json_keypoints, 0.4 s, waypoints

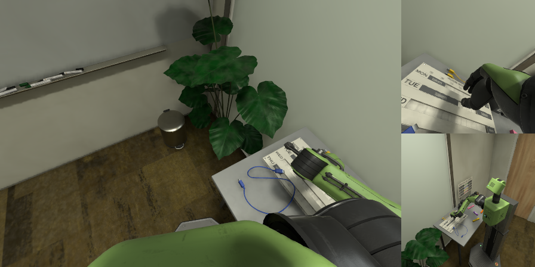R 273 -467 113, -4 -24 -97, 17 -96 23, 20, tips 15 30 125, 24 64 125, 7 64 126, -10 40 66. Base. Head -9 57. Camera 119 -10 702, 53 -8 -84, -15 -99 0
{"arm": {"points": [277.4, -437.9, 229.1, 269.2, -447.7, 108.2, 275.8, -485.8, 117.3], "thumb": [15.1, 29.5, 124.6], "index": [23.9, 64.1, 125.3], "middle": [6.7, 64.4, 125.6], "ring": [-10.4, 40.1, 65.6]}, "base": [0.0, 0.0, 0.000], "head": [-0.150, 1.000]}

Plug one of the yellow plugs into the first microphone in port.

{"arm": {"points": [317.6, -563.5, 184.9, 315.4, -582.5, 64.8, 321.9, -619.5, 77.1], "thumb": [14.9, 29.3, 124.6], "middle": [6.7, 64.4, 125.7], "ring": [-10.4, 40.1, 65.7]}, "head": [-0.148, 1.000]}
